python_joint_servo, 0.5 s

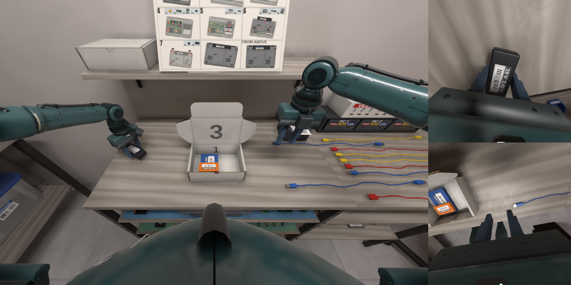R joints 90 52 -83 103 94 -96 53, 451 -236 992, -3 3 -100, -3 -100 -3, 32. L joints 93 44 -122 67 105 -64 -100, 546 367 827, -1 -1 -100, -88 47 0, 46. Torso joints 389. Base. Head 0 45. Camera 111 1 1319, 71 0 -71, 0 -100 0
right.servo_j([1.565, 0.915, -1.448, 1.806, 1.641, -1.681, 0.932])
right.gripper.move(0.032)
left.servo_j([1.619, 0.776, -2.127, 1.162, 1.841, -1.112, -1.747])
left.gripper.move(0.046)
torso.move(0.389)
base.move(0.000, 0.000, 0.000)
head.move(0.001, 0.785)

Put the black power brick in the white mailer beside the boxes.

right.servo_j([1.525, 0.898, -1.405, 1.635, 1.813, -1.685, 0.952])
right.gripper.move(0.034)
left.servo_j([1.724, 0.804, -2.154, 1.342, 1.805, -1.147, -1.302])
left.gripper.move(0.039)
head.move(0.003, 0.784)
